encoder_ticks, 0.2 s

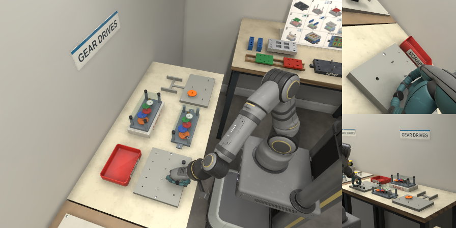R joints 12 19 65 119 -71 48 96, 404 265 16, 4 0 -100, 100 1 4, 5, tips 15 27 91, 15 52 92, 5 38 52. Torso joints 386. Base. Camera 317 586 791, 21 -62 -75, -95 -31 -1
2186,2260,2792,3397,1240,2592,3143,5,15,27,91,15,52,92,5,38,52,386,0,0,2048

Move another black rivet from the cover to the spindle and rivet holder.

2196,2250,2803,3392,1259,2594,3126,8,15,25,90,15,54,91,5,38,52,386,0,0,2048
